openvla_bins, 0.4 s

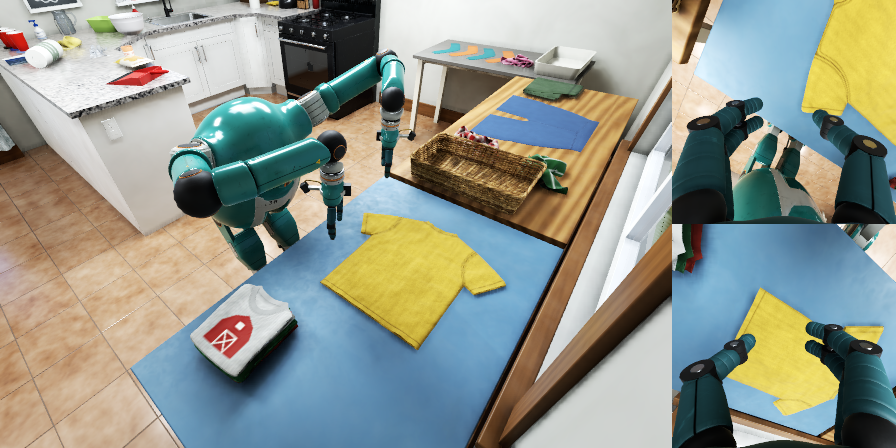R -5 -1 907, 3 75 66, 10 -66 74, 56, tips 0 -41 146, 12 32 147, -12 32 147. L 177 -198 1151, 3 75 66, -10 66 -74, 55, tips 0 41 146, 12 -31 147, -12 -31 147. Base. Camera 1574, -3 -75 -66

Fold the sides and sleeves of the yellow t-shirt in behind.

126 157 139 127 92 97 84 128 132 128 128 128 128 128 128 128 117 156 134 126 93 96 86 128 124 127 128 130 128 128 130 128 128 128 128
